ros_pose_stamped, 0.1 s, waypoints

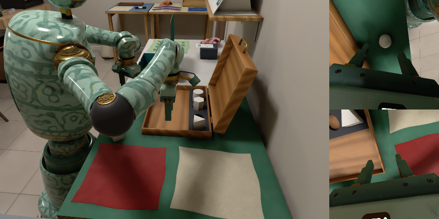R 377 -366 911, -1 -1 -100, -50 -87 1, 54. L 319 -65 865, -1 0 -100, -50 87 0, 71. Base. Camera 110 -955 1360, 32 76 -56, 92 -40 -1
right_pose: {position: {x: 0.3774, y: -0.3662, z: 0.9106}, orientation: {x: 0.966, y: -0.258, z: -0.002, w: 0.006}}
right_gripper: {position: 0.0538}
left_pose: {position: {x: 0.3189, y: -0.0654, z: 0.8652}, orientation: {x: 0.256, y: -0.967, z: 0.000, w: 0.004}}
left_gripper: {position: 0.0707}
base: {forward: 0.0000, left: 0.0000, turn_left: 0.000}

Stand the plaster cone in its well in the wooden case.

right_pose: {position: {x: 0.3780, y: -0.3651, z: 0.9108}, orientation: {x: 0.967, y: -0.254, z: 0.002, w: 0.006}}
right_gripper: {position: 0.0544}
left_pose: {position: {x: 0.3178, y: -0.0654, z: 0.8412}, orientation: {x: 0.258, y: -0.966, z: 0.002, w: 0.005}}
base: {forward: 0.0001, left: -0.0006, turn_left: 0.000}
